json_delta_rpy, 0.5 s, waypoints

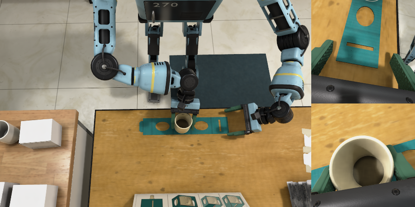R 511 23 806, 68 -5 -73, -7 -100 0, 71. L 487 223 784, 1 -81 -59, -100 -2 0, 94. Base. Camera 795 -75 1819, -35 -1 -93, -1 100 -1

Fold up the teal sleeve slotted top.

{"right": {"position": {"x": -1.1, "y": -0.5, "z": -3.8}, "rotation": {"roll": 0.1, "pitch": 0.2, "yaw": 0.1}, "grip": 0.46}, "left": {"position": {"x": 3.9, "y": -3.4, "z": -20.8}, "rotation": {"roll": 0.1, "pitch": -0.1, "yaw": 0.1}}, "base": {"forward": -0.1, "left": 0.1, "turn_left": 0.0}}
